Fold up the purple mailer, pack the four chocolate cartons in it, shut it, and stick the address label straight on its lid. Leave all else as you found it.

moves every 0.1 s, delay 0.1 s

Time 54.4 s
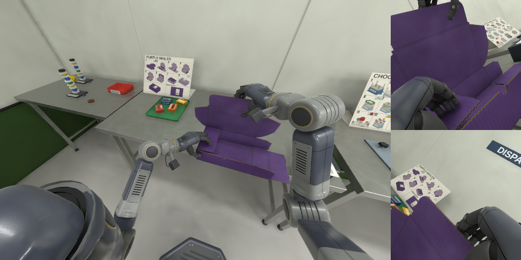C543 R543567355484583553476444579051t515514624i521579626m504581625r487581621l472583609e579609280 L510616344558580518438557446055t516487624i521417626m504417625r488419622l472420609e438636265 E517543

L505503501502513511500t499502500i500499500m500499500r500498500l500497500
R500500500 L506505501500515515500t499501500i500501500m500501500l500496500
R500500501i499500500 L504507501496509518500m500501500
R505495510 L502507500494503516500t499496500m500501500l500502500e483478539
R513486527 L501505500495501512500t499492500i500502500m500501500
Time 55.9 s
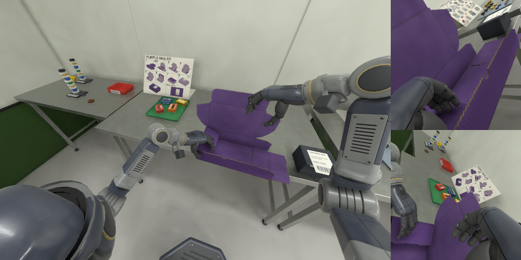C543 R552569334486597518433478571052t515514624i521580625m504581625r487581621l472583609e596591281 L511620343533594505416532456053t516485625i521417626m504417625r488414622l472419609e425624289 E517543

R496558485492483494500e513519475 Li500501500m500502500r500501500l500496500
R496554498494485494500e505516484 Lm500502500
R497550512495487494500e495513495 Lt500498500l501502500
R495548524496489495500e489509504
R494548528497491495500e488507506
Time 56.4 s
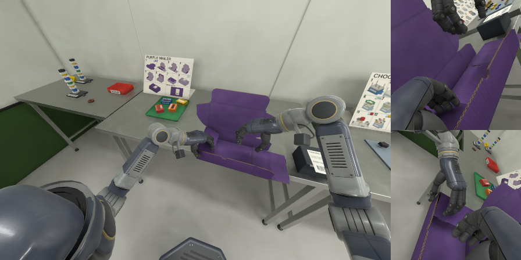C543 R551598333495600503414494550052t515514624i521580625m504581625r487581621l472583609e602600270 L511620343533594505416532456053t516486625i521418626m504417625r488414621l472418609e424624289 E517543

R495547526498493496500e488507505 Lt499499500
R496546522500496498500e489510502
R497546518e486516499 Lt499500500
R497540513501500499500e486516498
R498529507
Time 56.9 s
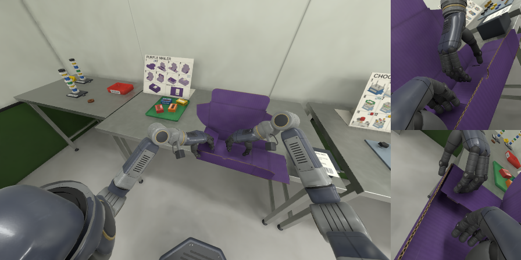C543 R549625345499600500409500542052t515514624i521580625m504581625r487581621l472583609e595606272 L511620343533594505416532456053t516485625i521418626m504417625r488414621l473421609e425624289 E517543

R499520502500500500500
R500515500
R501512499 Li500499500
R501515499 Lr500501500
R501516499 Lr500501500
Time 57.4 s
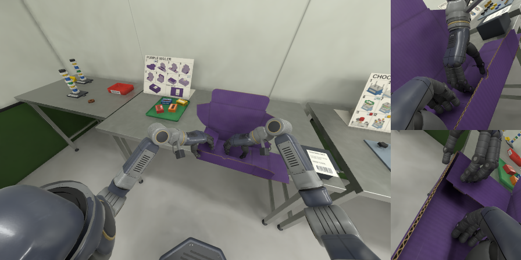C543 R548631348499600501409499542052t515513624i521579625m504580625r487581621l472583609e592609272 L511620344533594505416532456053t515485625i521418626m504417625r488413622l473421609e425624290 E517543

Ri500502500 Lt500502500i500501500r500505500l500495500
Rt500501501 Lr500506500
Lm500503500r500507500
Ri501502501m500502501 Lr500507500
Ri501503501 L500501501r500508500
